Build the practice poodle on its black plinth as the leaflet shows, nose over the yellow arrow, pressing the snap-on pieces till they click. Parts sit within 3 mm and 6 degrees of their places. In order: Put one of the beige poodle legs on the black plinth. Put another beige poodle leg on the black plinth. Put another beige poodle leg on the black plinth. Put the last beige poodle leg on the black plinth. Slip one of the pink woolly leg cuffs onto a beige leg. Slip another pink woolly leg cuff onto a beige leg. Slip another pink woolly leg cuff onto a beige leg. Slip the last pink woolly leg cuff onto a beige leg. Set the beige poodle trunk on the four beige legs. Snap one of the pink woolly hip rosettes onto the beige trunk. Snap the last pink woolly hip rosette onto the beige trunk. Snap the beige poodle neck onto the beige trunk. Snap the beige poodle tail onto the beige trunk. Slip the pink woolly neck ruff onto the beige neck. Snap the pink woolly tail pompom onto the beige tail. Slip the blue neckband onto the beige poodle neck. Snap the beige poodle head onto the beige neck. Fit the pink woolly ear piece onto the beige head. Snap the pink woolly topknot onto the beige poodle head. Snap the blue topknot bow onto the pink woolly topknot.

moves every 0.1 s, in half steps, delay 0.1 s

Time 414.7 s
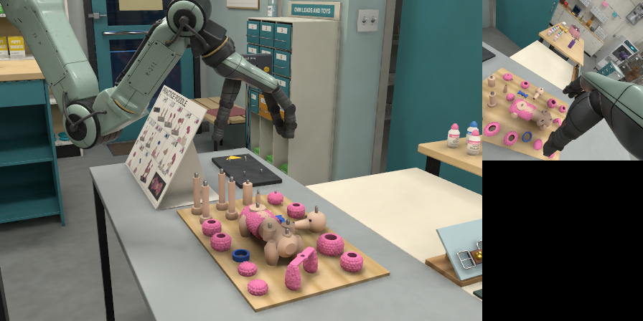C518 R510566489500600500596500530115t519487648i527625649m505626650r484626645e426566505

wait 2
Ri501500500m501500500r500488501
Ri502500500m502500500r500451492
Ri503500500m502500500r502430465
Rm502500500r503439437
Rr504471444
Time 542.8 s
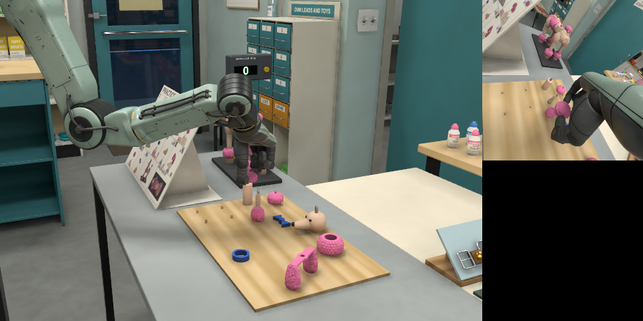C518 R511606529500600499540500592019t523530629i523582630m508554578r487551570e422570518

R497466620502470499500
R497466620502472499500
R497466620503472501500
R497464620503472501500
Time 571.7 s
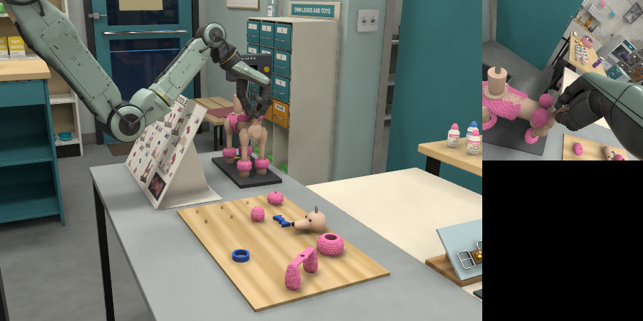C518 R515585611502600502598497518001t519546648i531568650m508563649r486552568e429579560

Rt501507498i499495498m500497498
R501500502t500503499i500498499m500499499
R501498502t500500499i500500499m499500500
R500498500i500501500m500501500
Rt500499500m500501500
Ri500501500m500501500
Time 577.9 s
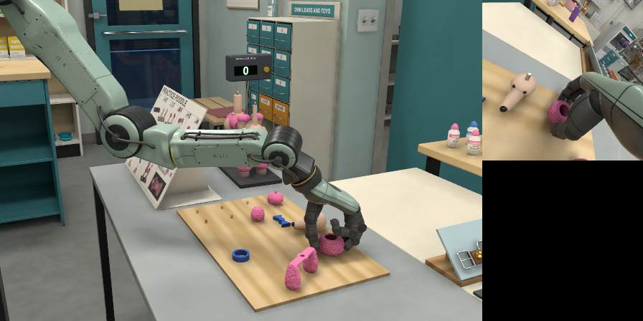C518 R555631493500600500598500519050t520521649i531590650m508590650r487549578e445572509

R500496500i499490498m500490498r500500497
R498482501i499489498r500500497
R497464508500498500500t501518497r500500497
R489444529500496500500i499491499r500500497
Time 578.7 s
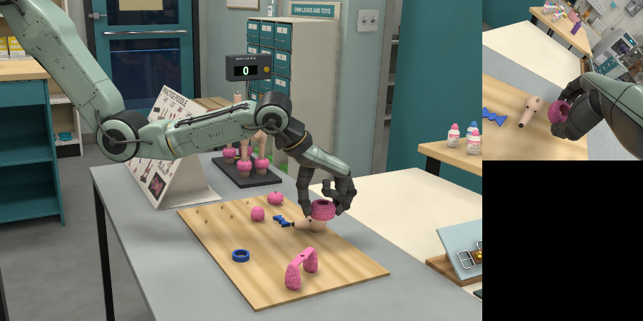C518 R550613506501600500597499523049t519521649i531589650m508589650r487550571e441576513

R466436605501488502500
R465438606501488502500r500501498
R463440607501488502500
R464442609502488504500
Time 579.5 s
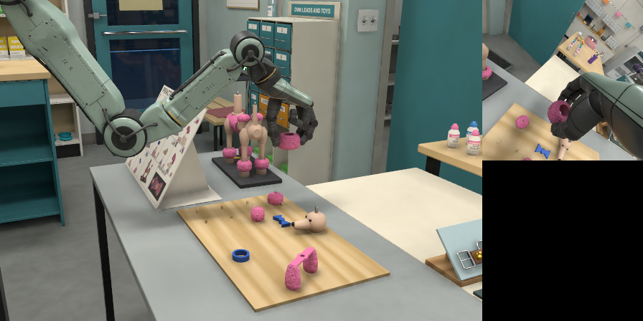C518 R535586552501600499592500540049t519521649i531589650m508589650r487551567e438579531

R463452611501486502500
R462454614501488502500
R462454614503488501500
R462460614503486501500
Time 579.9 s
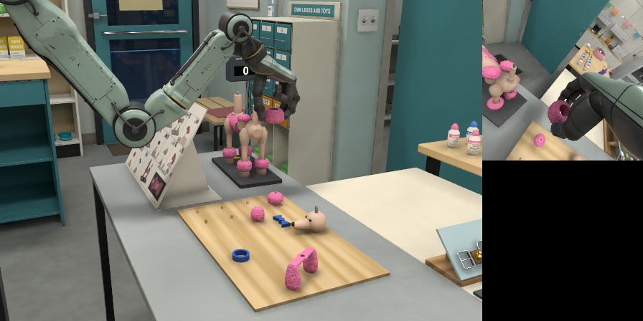C518 R526575577501600499587500548049t519521649i531589650m508589650r487551567e440576541

R462462614501486502500
R462464614501488502500
R462466616500488500500
R460472615500488500500
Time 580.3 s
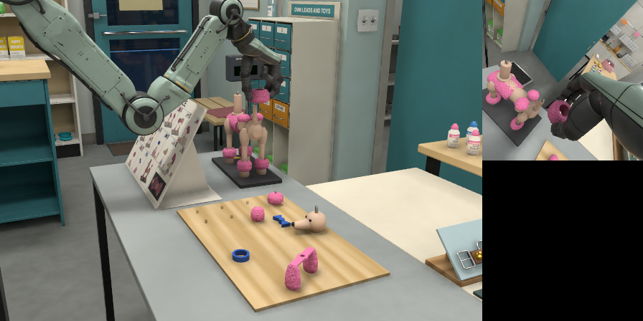C518 R518567603500600499582500557049t519521649i531589650m508589650r487551567e442572554

R460474615503490501500
R461478617503490501500
R462486614502490499500
R465500606502492499500
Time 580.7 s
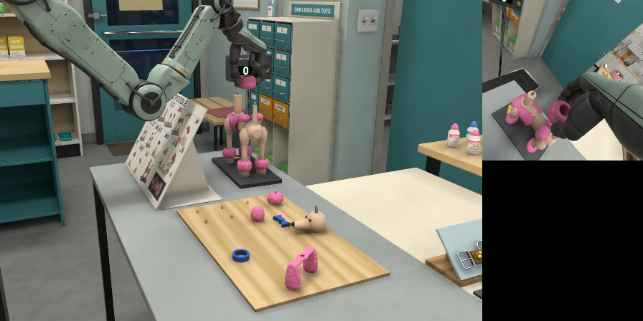C518 R509562629500600500577500563049t519521649i531589650m508589650r487551567e441567569

R468512589502494499500
R480524557502496499500
R492530526
R498520505
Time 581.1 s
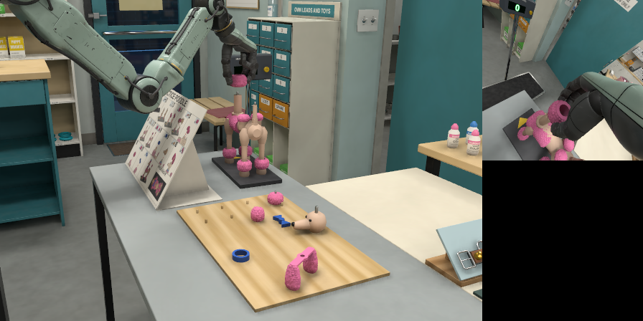C518 R503565646500600499575500566049t519521649i531589650m508589650r487551567e437564578

hold
hold
R500500500
R500502500
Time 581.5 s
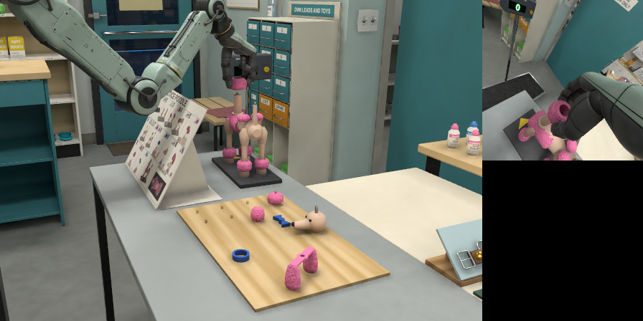C518 R503567646500600500575500566049t519521649i531589650m508589650r487551567e436565577

R500508500
R500512500
R500516500
R500518500
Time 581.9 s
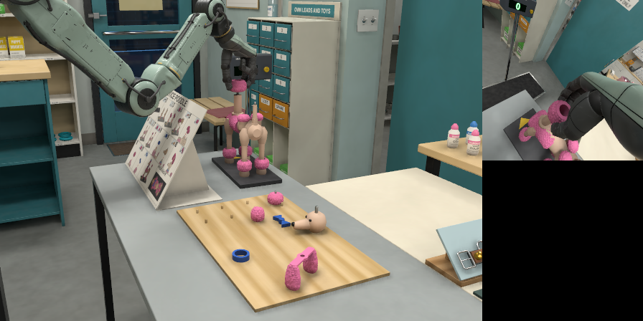C518 R503569646500600500575500566049t519521649i531589650m508589650r487551567e436566577

R499518498
R499520498
R500528500
R500540500
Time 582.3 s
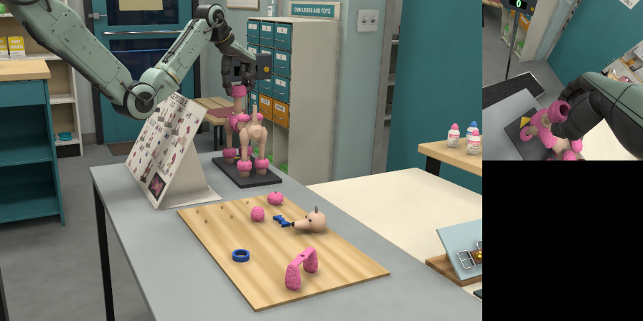C518 R503574646500600500575500566049t519521649i531589650m508589650r487551567e434568575

R500546500
R500546500
R500534500
R499522498
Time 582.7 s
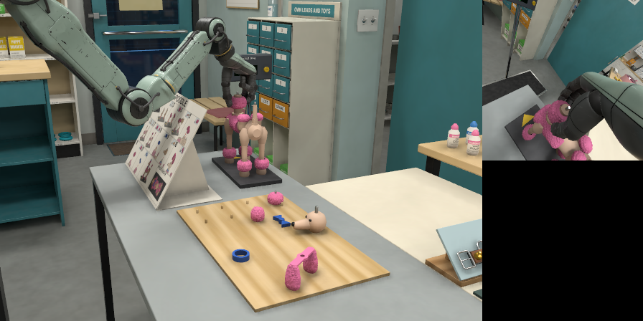C518 R503583646500600500575500566049t519521649i531589650m508589650r487551567e431571573

R500514500
R500512500
R500508500
hold
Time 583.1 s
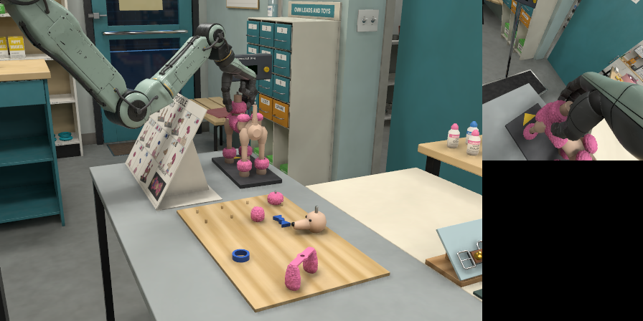C518 R503587646500600500575500566049t519521649i531589650m508589650r487551567e430573571

hold
R500500500t501514498i499493499m500493499r500501500
R500498500t500505500i500497500m500498500r500501500
Rt500499500i500501500m500501500r500499500
Rr500499500
Ri500501500
Rt500499500i500501500m500501500
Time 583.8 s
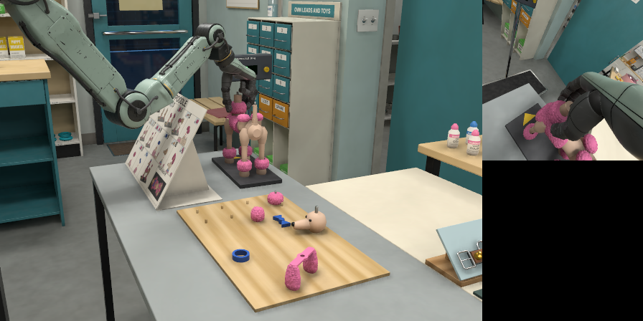C518 R503586646500600500575500566052t519519649i531591650m508591650r487551567e430573571

Rt500497500i500503500m500503500
R500490500t500494500i500508500m500508500r500499503
R500472500t500493500i500508500m500509500r500499506
R500448500t501496500m500506500r500499506
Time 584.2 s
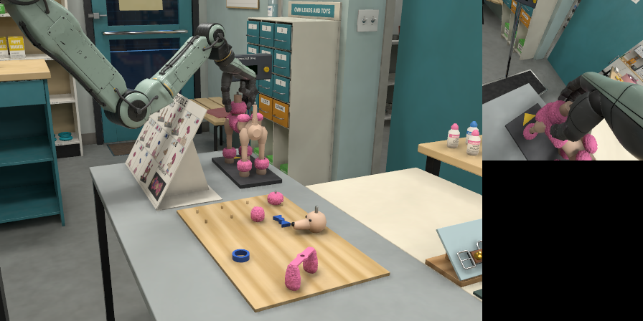C518 R503586646500600500575500566058t519517649i531594650m508594650r487550568e430572572

R500426500r500499507
R504426489r500499506
R511444471r500499505
R523472444498498501500r500500503
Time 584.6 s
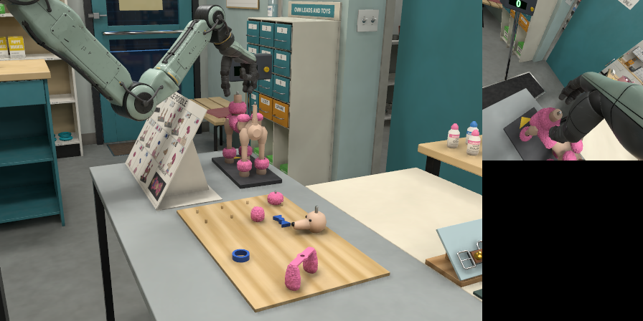C518 R504572645501600500575499566068t520513649i531600650m508600650r487549577e434568575

R535500414
R542524393
R544534388
R541538387500498500500
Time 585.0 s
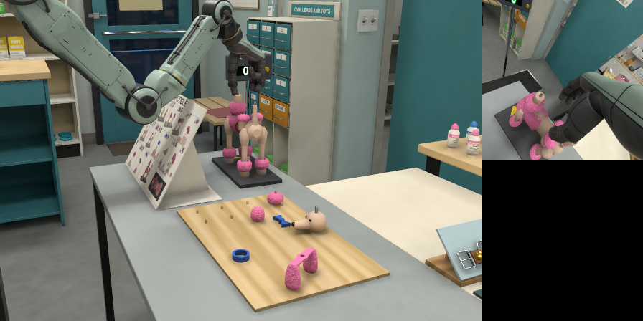C518 R510571628501600500574500567068t520513649i531600650m508600650r487549579e438570567

R537540387
R531542385
R528542382
R521540383500498500500
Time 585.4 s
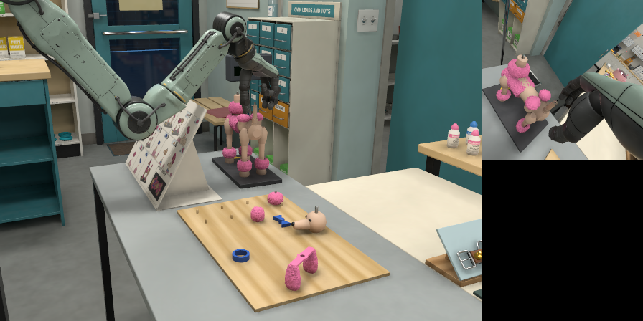C518 R519579602501600500574499568068t520513649i531600650m508600650r487549579e438576551

R514540381
R505542381
R495542382498500501500
R488544382
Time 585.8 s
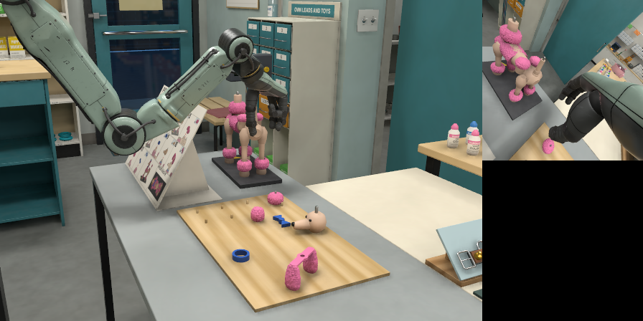C518 R522589576501600501573499569068t520513649i531600650m508600650r487549579e434581538

R485546384498498501500
R485554388
R485566395
R487574409
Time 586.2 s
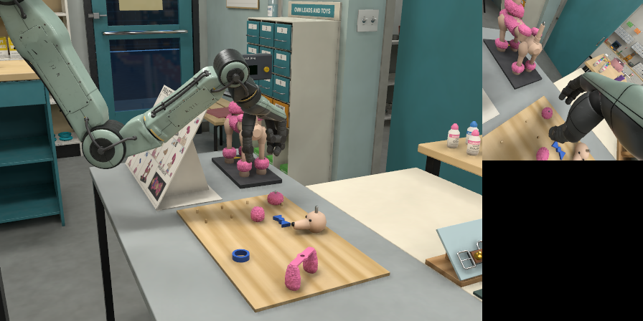C518 R519599550501600501572499569068t520513649i531600650m508600650r487549579e426585527

R491580432
R494574457498500501500
R497556479
R499534494
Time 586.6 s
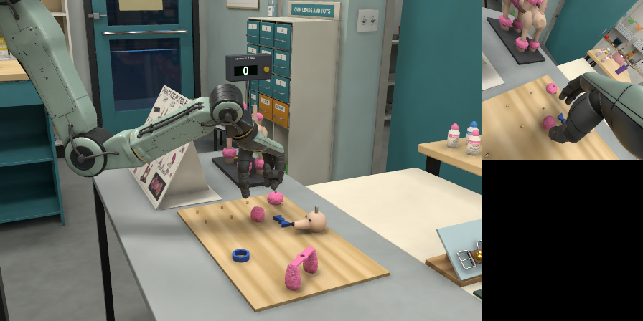C518 R516616534500600501572499570068t520513649i531600650m508600650r487549579e418588522

hold
hold
hold
hold
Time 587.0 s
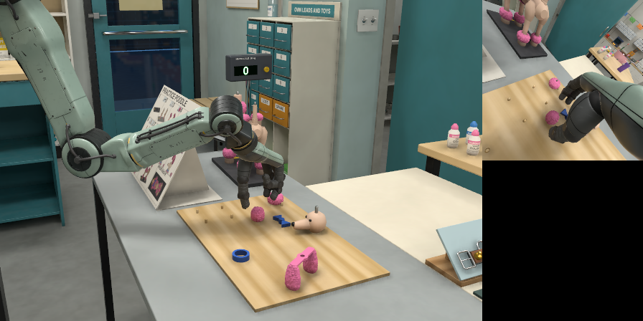C518 R516620533500600500572500569068t520513649i531600650m508600650r487549579e417588522

R500508500t500503500i500497500m500496500
R500516500t500507500i500494500m500493500
R500518500t500510500i500491500m500490500
R500518500t500504500i500495500m500494500
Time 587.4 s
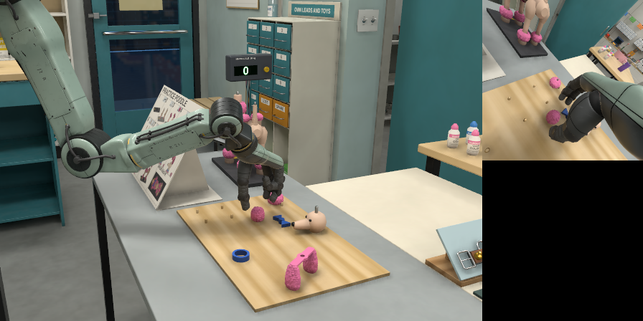C518 R516622533500600500572500569063t520515649i531597650m508597650r487549579e417589523

R500518500t500503500i500494500m500495500
R500518500t500503500
R500518500
R500518500i500498499m500498499
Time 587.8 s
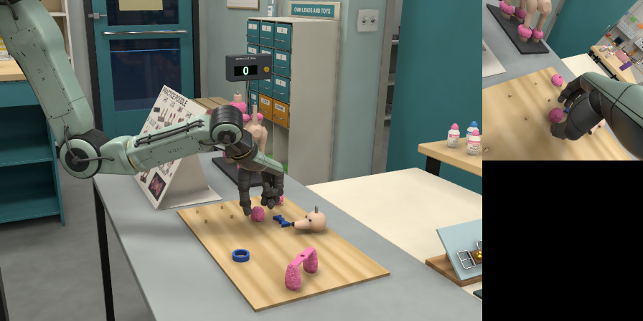C518 R516626533500600500572500569049t520521649i531589650m508589650r487549579e416589523

R498518501i500500499m500500499
R498516501
hold
R500502500m500500501
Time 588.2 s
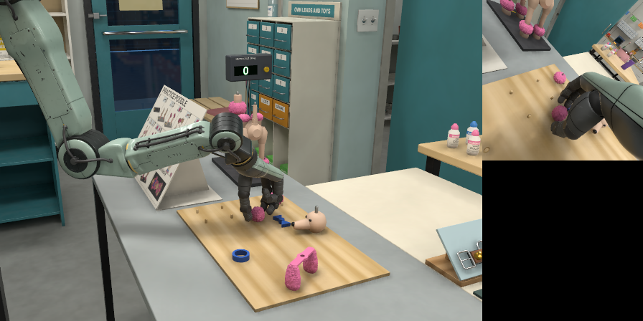C518 R516630533500600500572500569046t520523649i531588649m508588649r487549579e415589523

Ri500500501
hold
Rt500502500m500498500
Rt500505500i500496500m500495500
Ri500493500m500494500
Rt499505500m500494500
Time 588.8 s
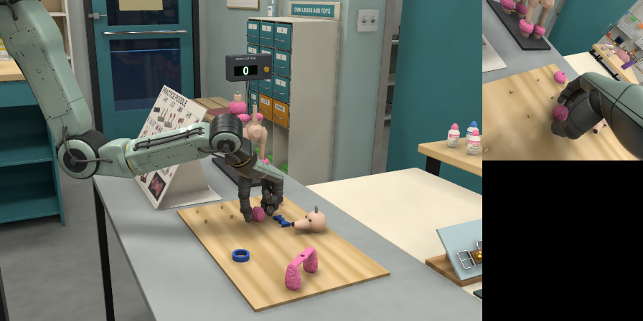C518 R516631533500600500572500569043t520525649i531588650m508586650r487549579e415589523

Rt499505500i500494500m500494500
Ri500493500m500494500
Rt500505500i500493500m500494500
Rt500505500i500493500m500494500
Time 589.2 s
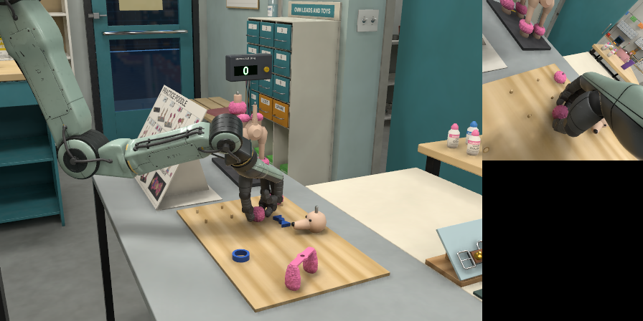C518 R516631533500600500572500569029t519531649i531579650m508579650r487549579e415589523

Rt500503499i499498499m500498499
Rt501508498i499496498m500497498r500500499
Rt501513496i499495497m500496497r500500496
Rt502515496i499493498m500495497
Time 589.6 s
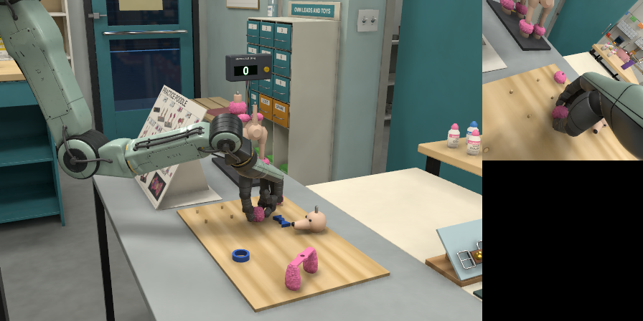C518 R516630533500600500572500569026t519531649i531576650m508576650r487549579e415589523

R500496500t501514497m500494498r500500496
R501482502r500500497
R500464504500498500500r500500497
R500440515r500500497
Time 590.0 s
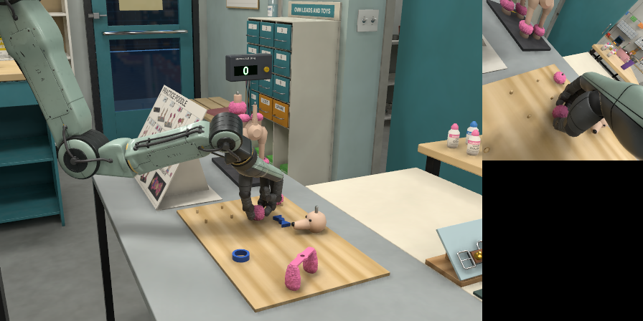C518 R516629533500600500572500569024t519533649i531576650m508576650r487549574e415589523

R500422533500498500500r500501497
R501412555500496500500
R501410574r500501497
R501416585501496502500
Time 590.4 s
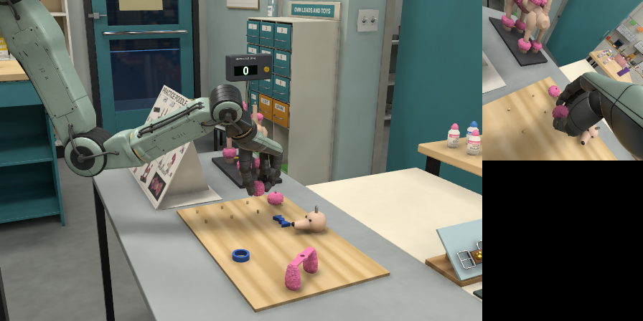C518 R516613540501600500570500571024t519533649i531576650m508576650r487549571e419588524

R500420592501496502500
R500426597501496502500r500501498
R501430598501494502500
R502430600500494500500
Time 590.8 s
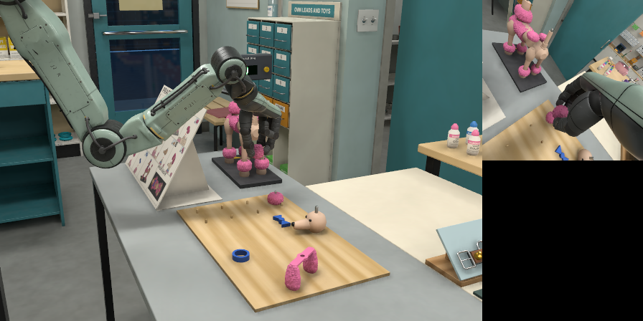C518 R516595560500600499569500573024t519533649i531576650m508576650r487550568e427585531

R502432600500496500500
R500432601502496499500
R499432599502496499500
R499434599503496501500
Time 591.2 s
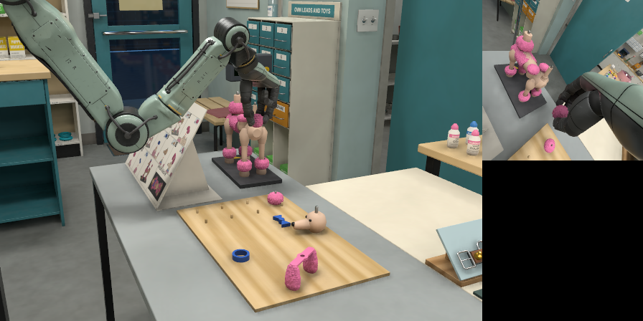C518 R517580583500600499566501575024t519533649i531576650m508576650r487551567e437578541

R499438599501496502500
R500454592500496500500
R501474579
R499500551
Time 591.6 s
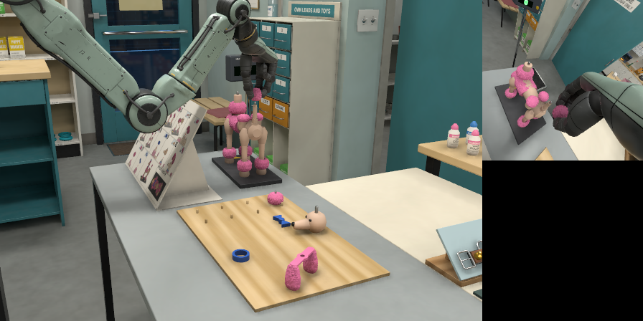C518 R516567605499600499564501577024t519533649i531576650m508576650r487551567e445569555

R500518524
R501516508
hold
hold
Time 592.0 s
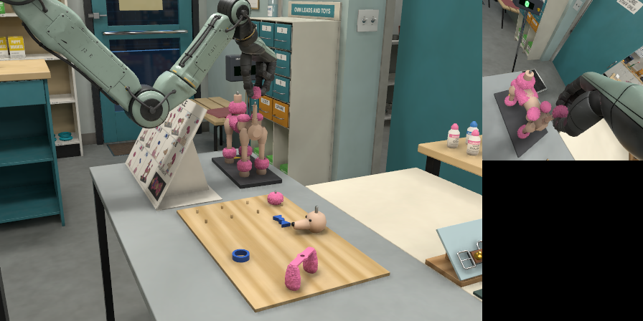C518 R517568612500600499563501577024t519533649i531576650m508576650r487551567e445569558

hold
R497506499502498499500
R497510497
R499512498502500499500
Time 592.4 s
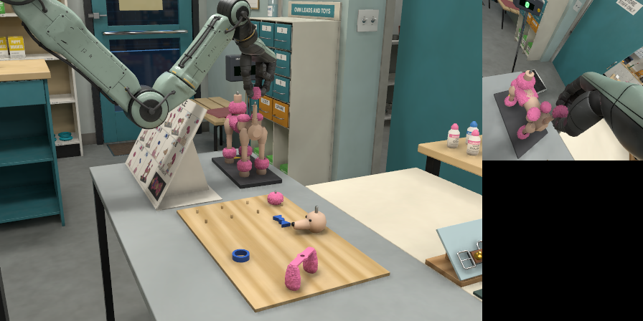C518 R516569612500600500563500578024t519533649i531576650m508576650r487551567e444569558

R500512500
R500512500
R500510500
R500506500
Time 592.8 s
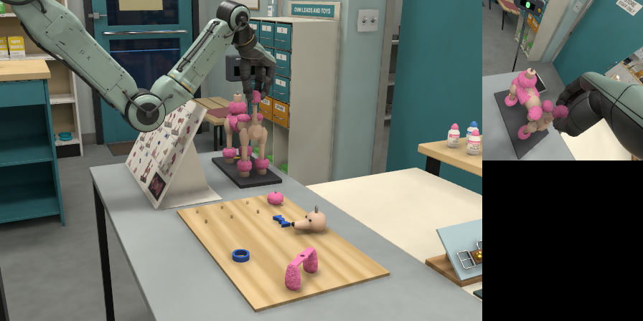C518 R516571612500600501563499578024t519533649i531576650m508576650r487551567e443571557

hold
hold
R500506500t502516496i498491498m500492497r500501501
R500510500t503525492i498487496m499488495
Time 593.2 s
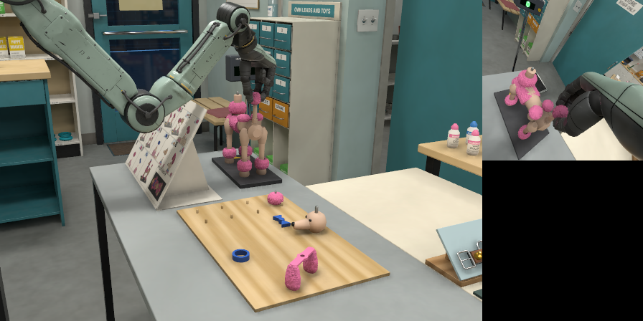C518 R516572612500600501563499578024t519533649i531576650m508576650r487551567e442571556

R499512498t504528491i498485495m499487494
R499518498t504528491i498485495m499486495
R500522500r500500499
R500524500
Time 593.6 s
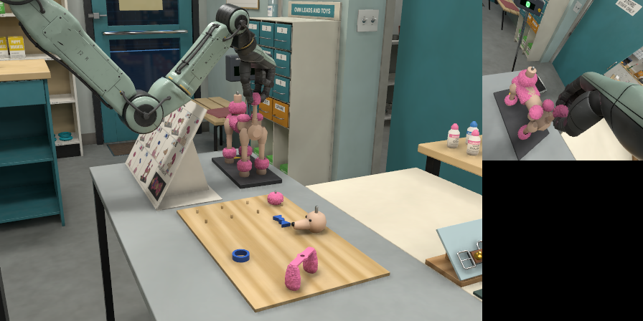C518 R516573612501600501563498578023t519534648i531576650m508576649r487552568e442572556

R500524500
R500522500
R500512500
R500502500
R500500500498500501500
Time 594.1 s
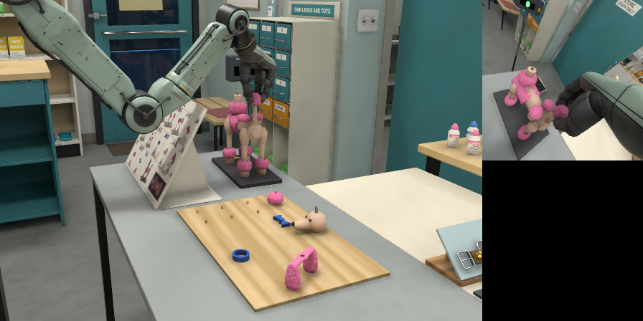C518 R516573612501600501563498578023t519534648i531576650m508576650r487552567e442572556

hold
hold
R500500500t501515496i499492498m500493497
Rt499500500i500499500m500499500
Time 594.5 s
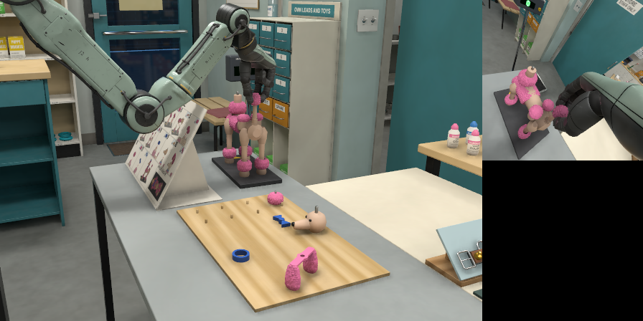C518 R516573612501600500563499578023t519533648i531576650m508575650r487552567e442572556

R500498500t500499500i500501500m500501500
hold
Rt500500499i500501500m500501500
Ri500501500m500501500
R500500500t500496500i500505500m500505500r500500501
R500490500t500497500
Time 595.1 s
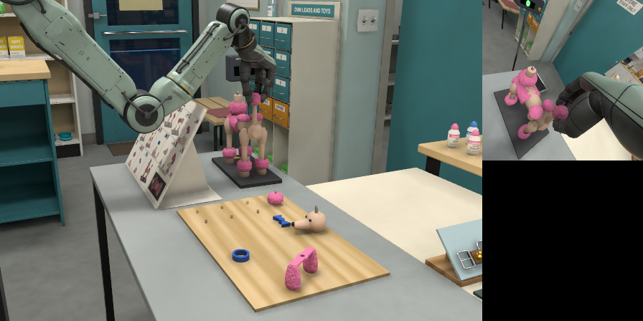C518 R516573612501600500563499578028t519530648i532578650m508578650r487552567e442571556

R500472500t500494500i499507499m500507499r500498505
R501450493t500493501i499508500m500508500r500497508
R502434481t500494500i499508500m500508500r500497508
R506442455t500497500i500505500r500499506
